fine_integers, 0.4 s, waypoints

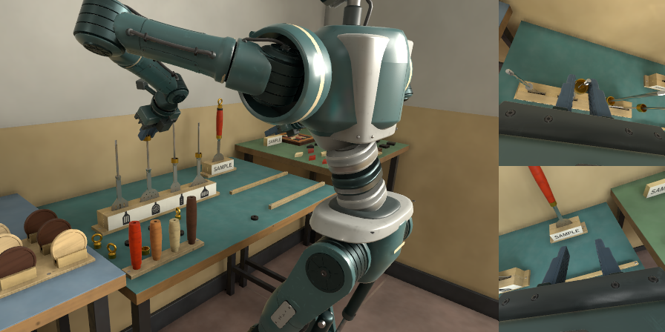R 474 -331 207, 87 -7 -50, -9 -100 0, 42. L 545 178 256, 71 -6 -71, 0 -100 9, 22. Base. Camera -373 782 502, 62 -72 -30, -75 -66 4
47378,-33099,20705,26791,-1201,15557,4247,54547,17787,25563,28307,523,11692,2185,0,0,0

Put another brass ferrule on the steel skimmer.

47377,-33091,20714,26791,-1199,15562,4247,54423,17551,19688,29010,19,12045,83,-1,23,1
